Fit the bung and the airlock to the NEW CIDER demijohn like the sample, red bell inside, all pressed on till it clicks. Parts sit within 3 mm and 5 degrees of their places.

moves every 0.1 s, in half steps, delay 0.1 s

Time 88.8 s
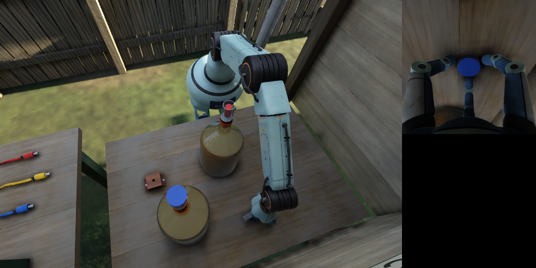C558 R556700283500600500489500401056t500464646i531518646m469518647e542589354

Rt500510498i488493497m513492496
Rt500502501i499500502m502499501
Rt500508501i497498502m502499501
Rt500513496i485491494m516491494
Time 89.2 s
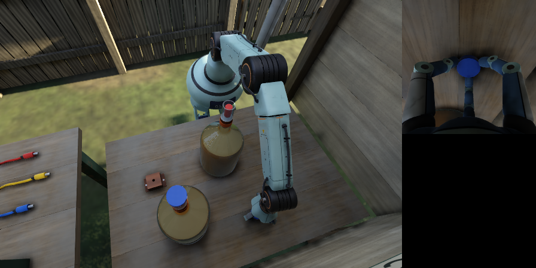C558 R556700283500600500489500401043t500470646i525515646m475514646e542589355

Rt500527486i466480477m534480477
Rt500537475i456473459m545473459
Ri457475462m543474461
Rt500536477
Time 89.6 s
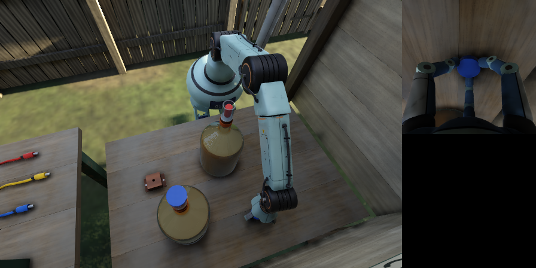C558 R556700283500600500489500401038t500473645i523514645m477514645e542589355

Rt500535478i458475464m542474463
hold
hold
R500488500
R500472502
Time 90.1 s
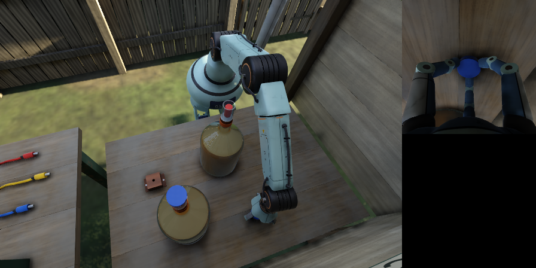C558 R556700283500600500489500401038t500473645i522514645m477514645e542589355

R501452510498500500500
R503438518494500500500
R504422528486502497500
R502410532478504495500
